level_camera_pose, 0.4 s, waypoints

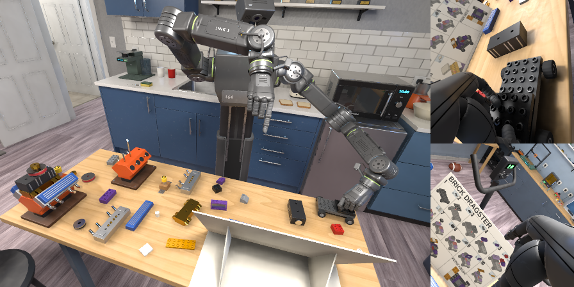R 133 233 518, 0 100 0, -4 0 -100, 61, tips 13 -11 103, 13 89 104, 5 36 63, -8 34 56, -18 33 50. L 531 620 583, 3 100 2, 90 -4 43, 17, tips 15 -19 89, 14 -59 89, 5 -37 52, -9 -35 47, -18 -35 43. Base. Camera 1508, 2 51 86, 100 -4 0
R533558379500600500496500400061t500500500i500500500m500500500r500500500l500500500 L633655396503600502590496543017t500500500i500500500m500500500r500500500l500500500 B500500500

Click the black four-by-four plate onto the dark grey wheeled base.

R534559379500600500496500400061m500500501 L633660396502600502590497543001t499495500i501506501
